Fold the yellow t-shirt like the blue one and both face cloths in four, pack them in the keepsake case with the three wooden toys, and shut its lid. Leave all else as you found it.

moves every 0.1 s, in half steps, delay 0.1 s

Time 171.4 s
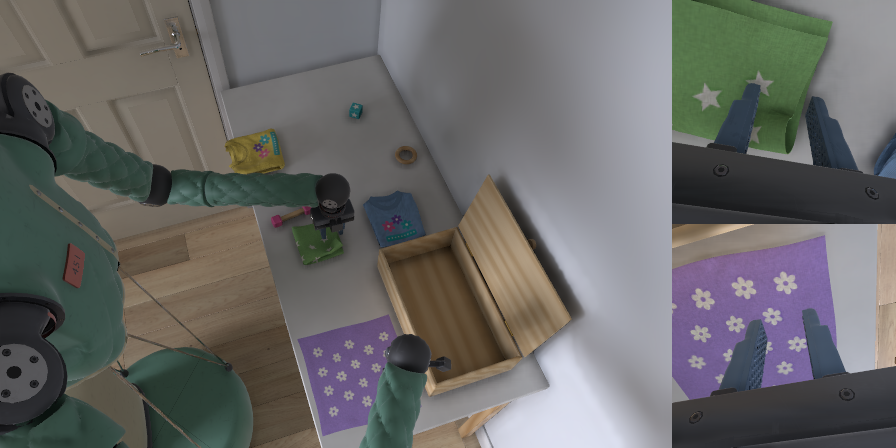C559 R533827326500600500529500404031e485738214 L493840436500600500595500530040e369805454

L505498503508500474500
L505498503507500476500
L500498502505500485500
hold
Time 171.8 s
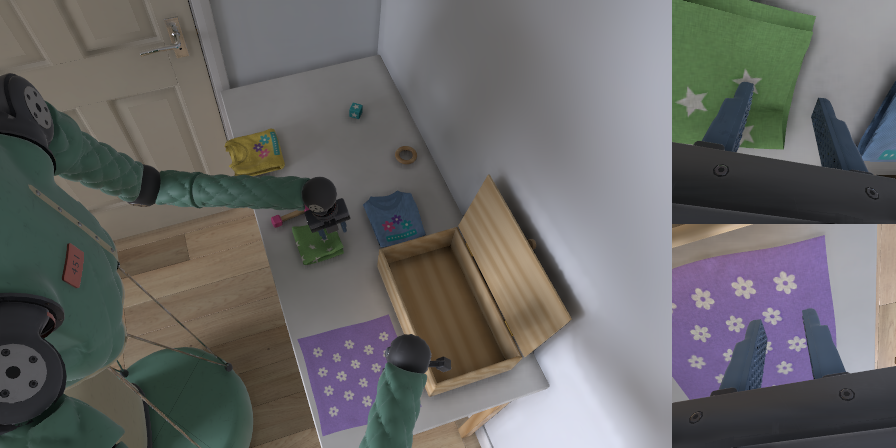C559 R533827326500600500529500404031e485738214 L495840436518598506594481529050e362806454

hold
hold
L498492500
L494486499500500500489
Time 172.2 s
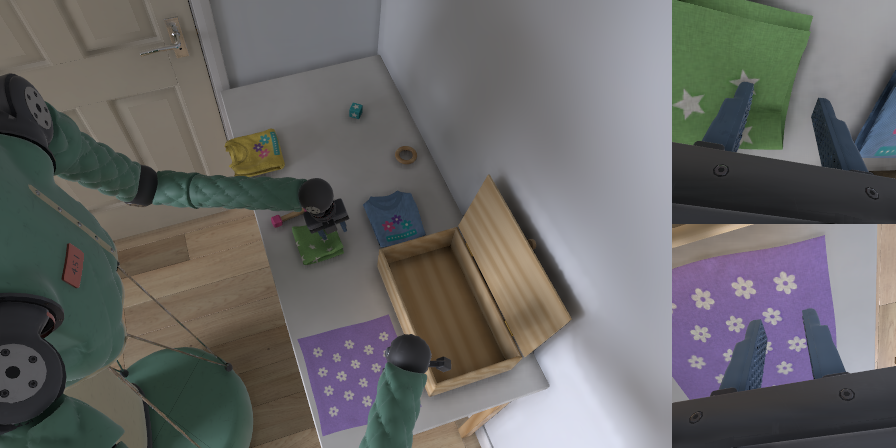C559 R533827326500600500529500404031e485738214 L495840436520598507593479529050e361806454

L489482498498504502500
L485484497499510506475
L481486496500514508500
L474488494498516511486e509488523
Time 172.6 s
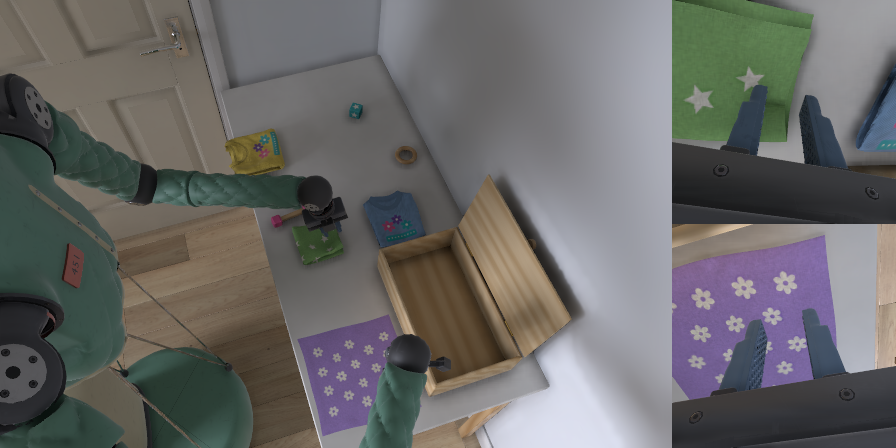C559 R533827326500600500529500404031e485738214 L493837436518598506595481526025e361805456

L470490492498516511500
L467494491498518511489
L465502489498518511500
L463508492498518511500
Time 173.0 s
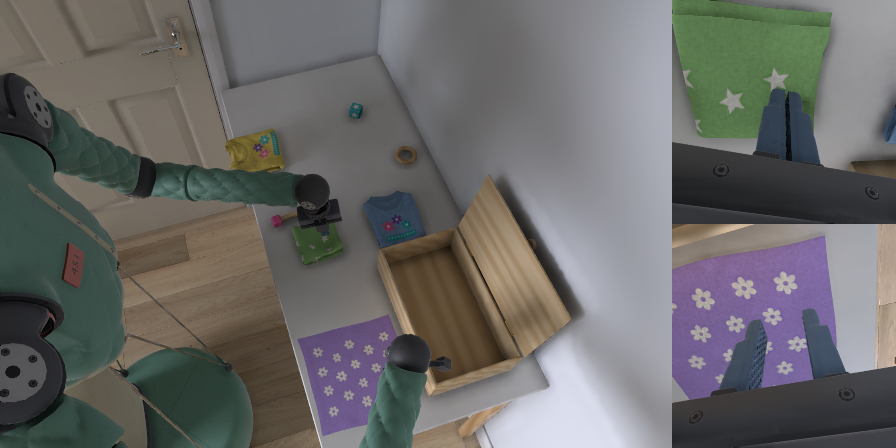C559 R533827326500600500529500404031e485737214 L488836434511599503598488514000e360803460

L468516493498516511500
L472520492498516511500
L478524495498514509500
L485528497497512507500
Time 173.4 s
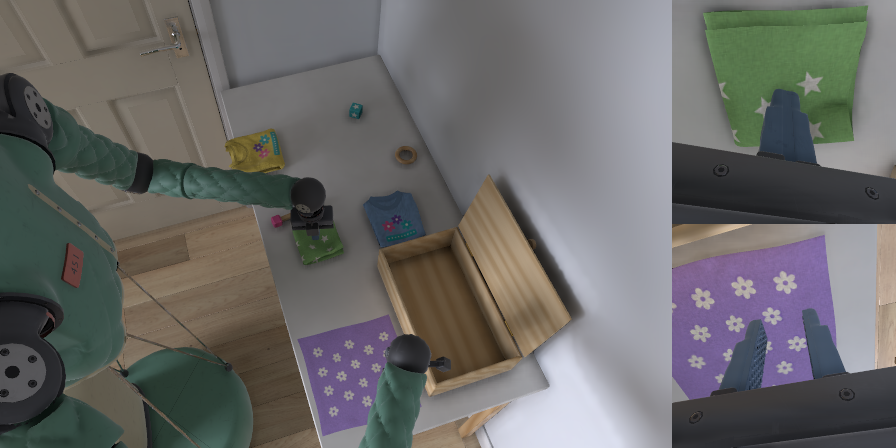C559 R533827326500600500529500404031e485737214 L481839432504600501600496501000e358802462

L489528498
L492524500
L494514501
L498502500500500500500
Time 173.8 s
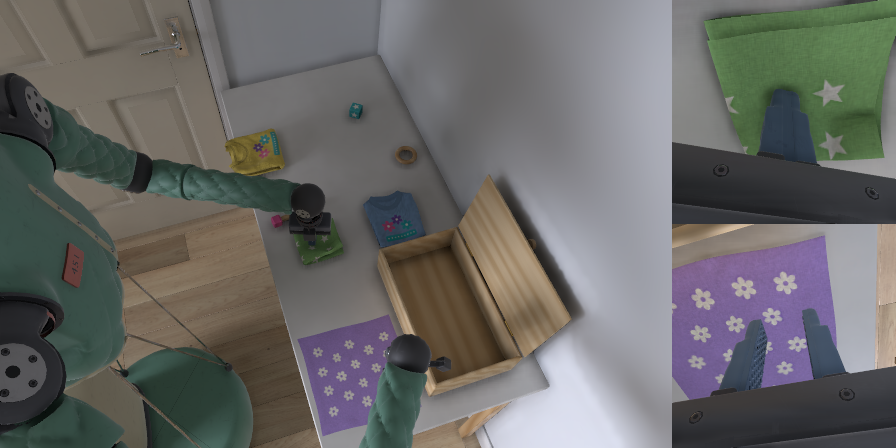C559 R533827326500600500529500404031e485737214 L479845431500600500600500496000e356802463

hold
hold
hold
L496500501
L494500499
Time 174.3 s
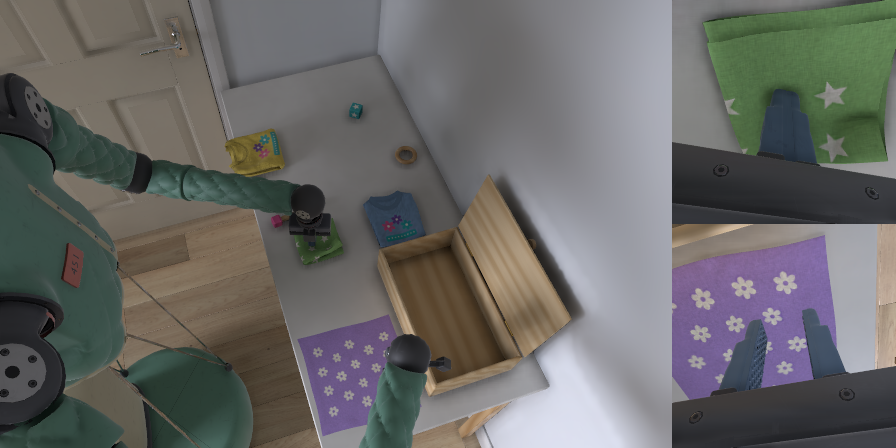C559 R533827326500600500529500404031e485737214 L479846431500600500600500496000e356802462

L489500498
L485500497
L483500498e497498507
L481500496
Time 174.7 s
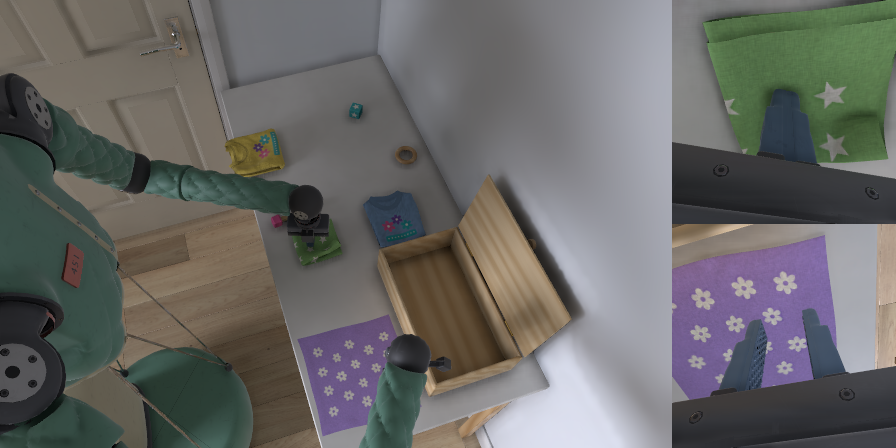C559 R533827326500600500529500404031e485737214 L477846431500600500600500496000e355803462

L478500495
L476500495
L476500495
L474500494
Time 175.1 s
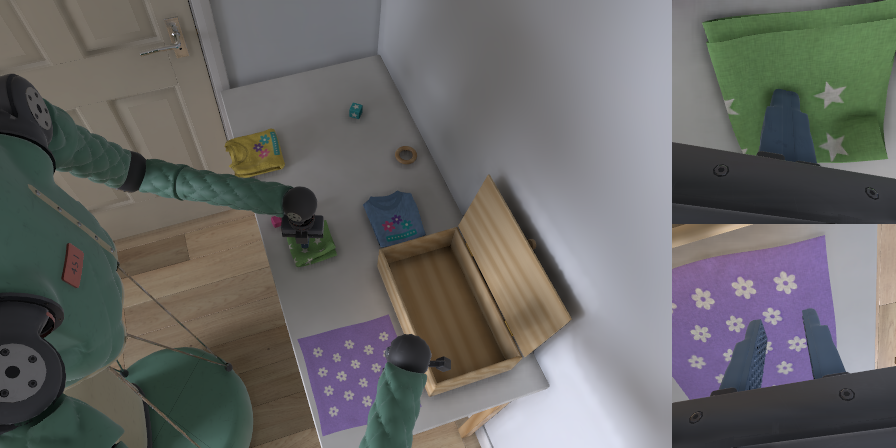C559 R533827326500600500529500404031e485738214 L473846429500600500600500496000e352802464

L474500492
L474500494
L483502496
hold
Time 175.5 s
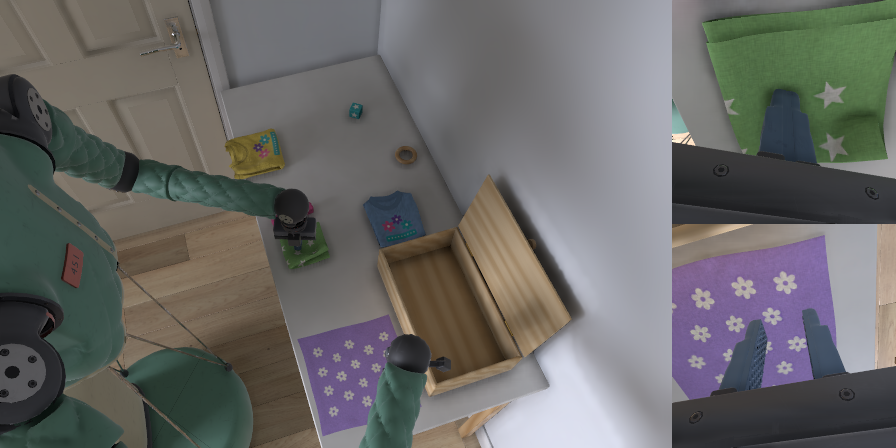C559 R533827326500600500529500404031e485738214 L469846428501600500600500496000e347802463

hold
hold
L487500497
L476500493
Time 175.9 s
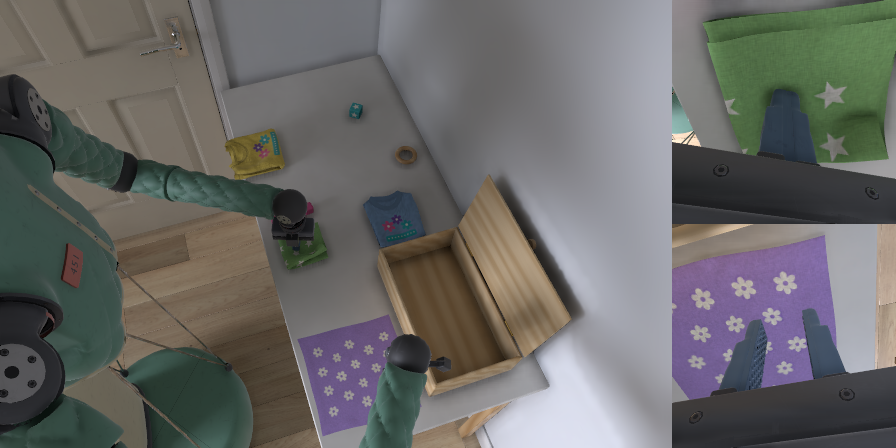C559 R533827326500600500529500404031e485738214 L467846428500600500600500496000e347802463

L470500492
L470502492
L472502492
L472502494
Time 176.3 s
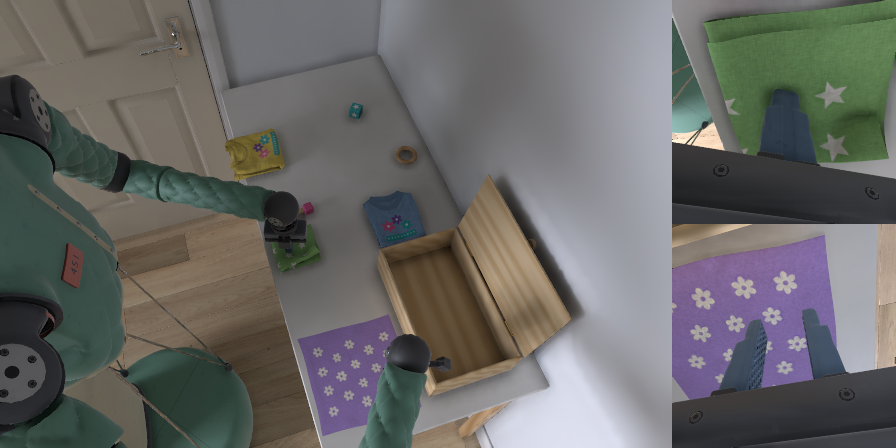C559 R533827326500600500529500404031e485738214 L462846426501600500600499496000e342802463

L472502494
L472502494
L474502494e491496504
L476502493
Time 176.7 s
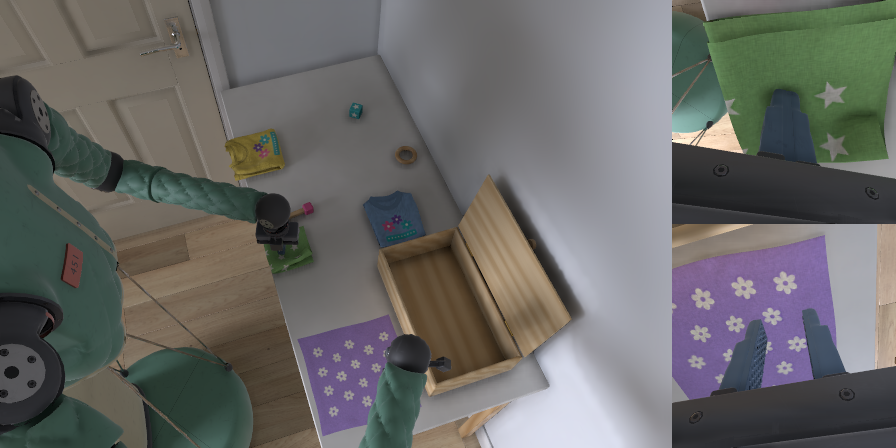C559 R533827326500600500529500404031e485738214 L457846424501600500600499496000e337802463

L476502493
L478502495
L481502496
L483502498
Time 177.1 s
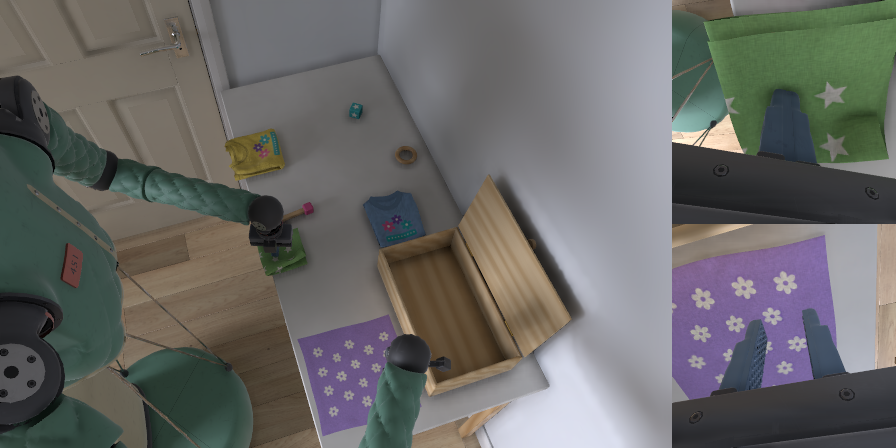C559 R533827326500600500529500404031e485738214 L453846423501600500600499496000e334801464

hold
hold
hold
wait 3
R498498500 L496492499
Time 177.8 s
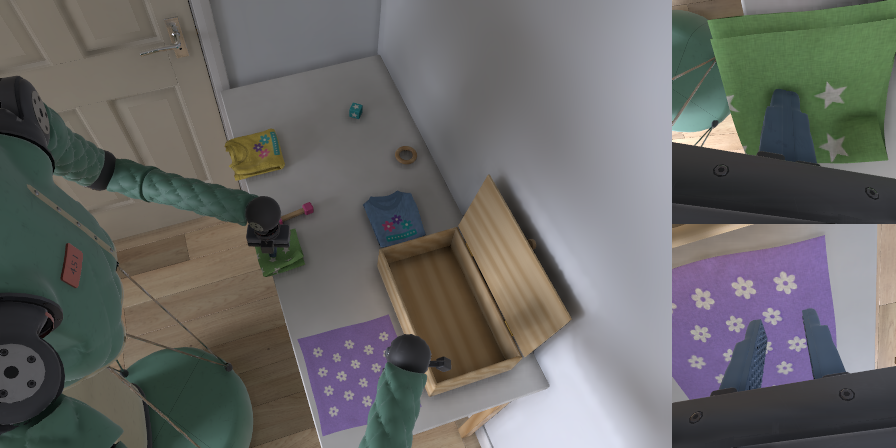C559 R533827326500600500529500404031e485738214 L451846422501600500600499496000e332801464

R500500498 L498484498
R502502498 L501476494500504500500
R502504498 L504472489500508500500
R500506498 L507472484500512500500
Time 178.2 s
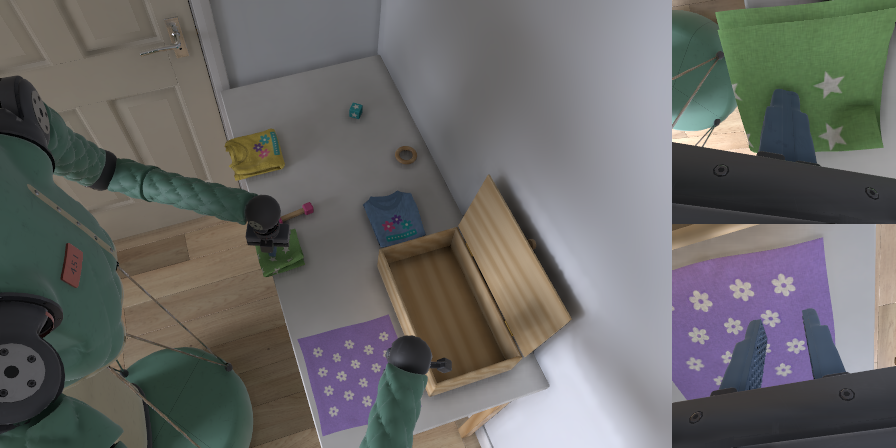C559 R534828326500600500529500404031e485738214 L452842421500600500600500494000e333801464

R499506496 L508474480500514500500
R501504496 L510474473500516500500
R503504495 L511472467500518500500
R501506496 L516472460500518500500e549506497
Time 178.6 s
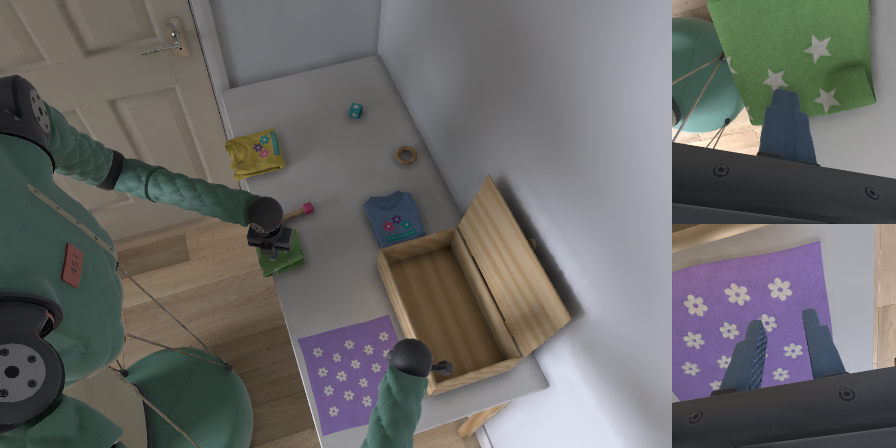C559 R534829325500600500529500404031e485738214 L454837416500600501598500483000e338801465

R501508496 L518476451500520500500e556508492
R503508495 L522478442500520500500e560512483
R503506495 L524478433498522500510e564512473
R501506496 L525480429500522500508e567512469
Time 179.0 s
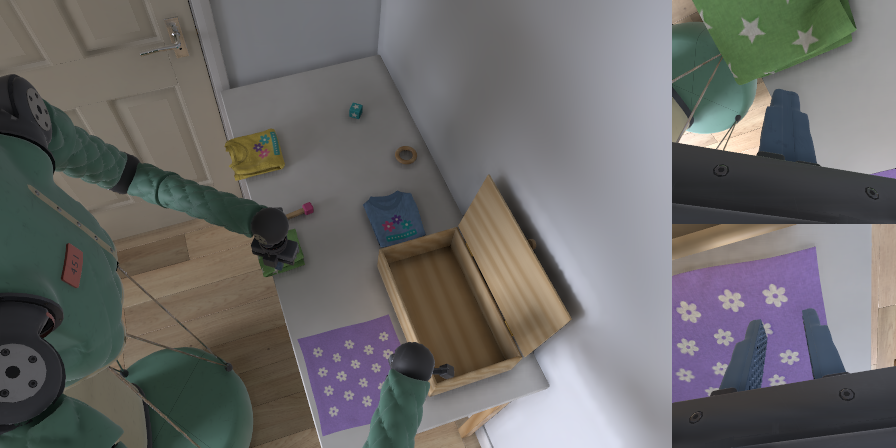C559 R535832323500600500529500404031e484739214 L459832404500600501595500468000e348803463

R501506496 L528482422500522500509e572514463
R501506496 L530484415500522500500e574514457
R501506496 L532486413498522500506e575512452
R501506496 L532490407498522500500e578510448
